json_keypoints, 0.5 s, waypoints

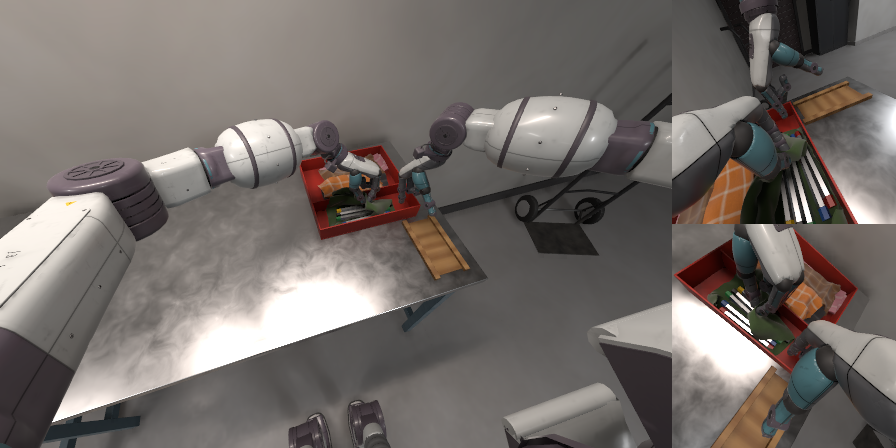R 569 -374 105, -50 -5 -86, 84 18 -50, 83, tips 21 -14 152, 22 126 154, 9 54 93. L 645 -244 84, -24 -7 -97, -5 100 -6, 0, tips 20 -48 151, 25 -66 153, 8 -56 79. Base. Head -14 54. Camera 164 -18 673, 56 -14 -81, -25 -97 0
{"right": {"points": [629.2, -368.0, 208.4, 525.3, -384.0, 130.8, 612.4, -365.0, 78.9], "thumb": [21.1, -13.5, 151.9], "index": [21.5, 125.8, 153.9], "middle": [8.8, 54.3, 92.9]}, "left": {"points": [674.3, -235.1, 199.7, 644.6, -233.5, 83.0, 645.6, -253.5, 84.2], "thumb": [19.9, -48.0, 151.5], "index": [25.3, -66.2, 153.3], "middle": [8.5, -55.8, 78.7]}, "base": [0.0, 0.0, 0.000], "head": [-0.250, 0.951]}

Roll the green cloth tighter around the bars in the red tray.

{"right": {"points": [629.2, -368.1, 208.5, 525.4, -384.0, 130.9, 612.4, -365.0, 79.0], "thumb": [21.2, -13.6, 152.1], "index": [21.1, 129.3, 152.7], "middle": [8.8, 54.3, 92.8]}, "left": {"points": [659.0, -236.2, 183.2, 631.3, -233.2, 66.1, 632.3, -253.1, 67.0], "thumb": [24.8, -75.5, 139.8], "index": [30.0, -40.7, 141.0]}, "base": [0.0, 0.1, 0.000], "head": [-0.248, 0.951]}
